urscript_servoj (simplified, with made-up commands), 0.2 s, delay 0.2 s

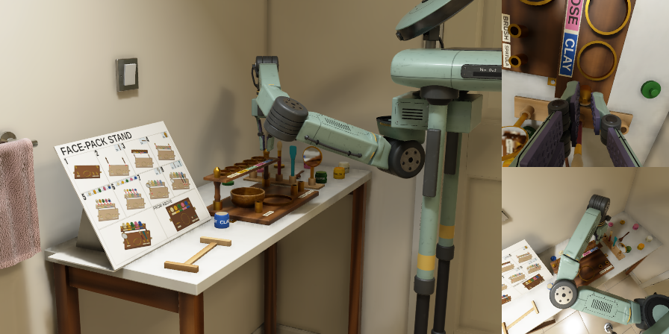R joints -51 108 67 105 66 106 20, 659 -42 951, 0 0 -100, 99 16 0, 12. Torso joints 545. Base. Camera -208 1742 1324, 45 -87 -22, -89 -46 0
servoj([-0.8881, 1.8771, 1.1771, 1.8349, 1.1598, 1.8474, 0.3455])
rq_move(228)
set_torso([0.545])
set_base([0.000, 0.000, 0.0000])

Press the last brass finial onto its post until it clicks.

servoj([-0.8897, 1.8592, 1.1992, 1.8522, 1.1784, 1.8305, 0.3428])
rq_move(229)
set_base([0.000, 0.000, -0.0001])
